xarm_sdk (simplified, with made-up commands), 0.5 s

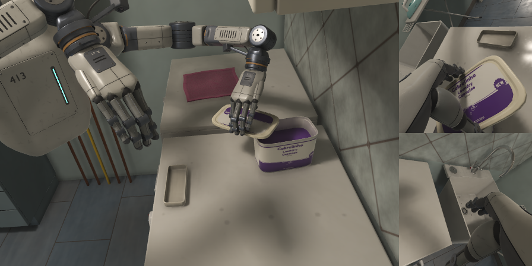R 441 38 376, 0 0 -100, 100 0 0, 96, tips 15 -12 123, 21 106 124, 4 106 125, -13 107 122, -28 104 102. L 388 406 153, 4 3 -100, -19 98 2, 96, tips 14 16 122, 21 -109 123, 4 -109 123, -12 -109 121, -28 -103 103. Camera 876 -173 690, -61 51 -61, 70 71 -11
right.set_servo_cartesian([441.3, 37.7, 375.7, -180.0, 0.0, 89.9])
right.set_gripper_position(850)
right.move_thumb(14.9, -12.0, 123.1)
right.move_index(21.1, 105.6, 124.2)
right.move_middle(3.9, 106.3, 125.3)
right.move_ring(-12.6, 106.7, 121.6)
right.move_little(-28.2, 104.3, 102.2)
left.set_servo_cartesian([388.3, 405.7, 152.7, 179.0, 2.5, -169.2])
left.set_gripper_position(850)
left.move_thumb(14.1, 15.6, 121.7)
left.move_index(21.3, -108.5, 123.1)
left.move_middle(4.1, -109.4, 123.1)
left.move_ring(-12.3, -108.8, 120.7)
left.move_little(-27.8, -102.7, 103.1)

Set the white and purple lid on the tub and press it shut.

right.set_servo_cartesian([441.2, 37.6, 375.7, -179.9, 0.0, 89.9])
left.set_servo_cartesian([434.3, 432.8, 152.4, 178.9, 3.3, -148.3])
left.set_gripper_position(838)
left.move_thumb(16.1, 8.6, 123.7)
left.move_index(21.1, -105.7, 124.0)
left.move_middle(4.1, -110.0, 123.1)
left.move_ring(-12.3, -107.8, 120.7)
left.move_little(-27.7, -103.4, 102.6)
